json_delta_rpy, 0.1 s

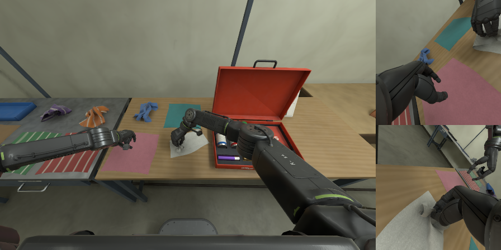R 513 55 37, 0 0 -100, -43 90 0, 0, tips 15 31 103, 17 45 104, 6 39 106, -11 39 102, -23 40 92. L 476 281 102, 0 0 -100, -99 16 0, 15, tips 13 -20 105, 12 -59 106, 5 -37 62, -8 -34 56, -18 -33 50. Base. Head 0 49. Camera 132 2 642, 66 0 -75, 0 -100 0

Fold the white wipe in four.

{"right": {"position": {"x": 0.1, "y": -1.9, "z": -3.6}, "rotation": {"roll": -0.1, "pitch": 0.2, "yaw": 0.0}}}
